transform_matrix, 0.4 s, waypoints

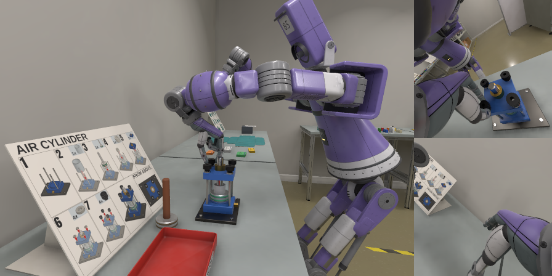R 496 -80 339, 0 0 -100, 100 0 0, 96, tips 15 -12 123, 21 106 124, 4 106 125, -13 107 122. L 508 247 158, -1 -1 -100, 99 17 -1, 9, tips 16 -30 124, 15 -63 125, 7 -45 63, -10 -43 55. Base. Camera 505 1025 350, 2 -99 -16, -100 -2 0
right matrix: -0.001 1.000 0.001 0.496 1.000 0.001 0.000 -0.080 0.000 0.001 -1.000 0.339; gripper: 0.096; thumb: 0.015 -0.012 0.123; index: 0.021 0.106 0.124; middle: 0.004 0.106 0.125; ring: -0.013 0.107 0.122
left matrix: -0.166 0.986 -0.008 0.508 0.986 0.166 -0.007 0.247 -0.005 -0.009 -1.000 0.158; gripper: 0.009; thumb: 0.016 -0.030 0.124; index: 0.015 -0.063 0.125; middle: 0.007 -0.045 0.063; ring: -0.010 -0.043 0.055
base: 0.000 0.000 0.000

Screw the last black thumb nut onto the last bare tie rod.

right matrix: -0.001 1.000 0.001 0.496 1.000 0.001 0.000 -0.081 0.000 0.001 -1.000 0.339
left matrix: -0.149 0.989 0.001 0.508 0.989 0.149 -0.007 0.246 -0.007 0.000 -1.000 0.159; gripper: 0.011; thumb: 0.016 -0.029 0.124; index: 0.015 -0.065 0.125; ring: -0.010 -0.043 0.056
